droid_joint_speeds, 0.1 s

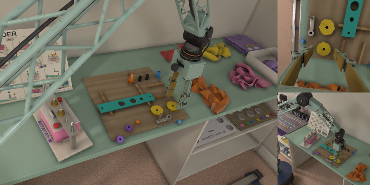R joints 16 57 80 0 43 -156, 915 -256 70, 0 0 -100, 65 76 0, 77. Torso joints 166. Base. Camera 78 -310 780, 72 20 -66, 39 -91 14

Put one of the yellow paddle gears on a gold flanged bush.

[0.00, 0.02, 0.00, 0.00, -0.02, 0.00, 0.56, 0.000, 0.000, 0.000, 0.00]
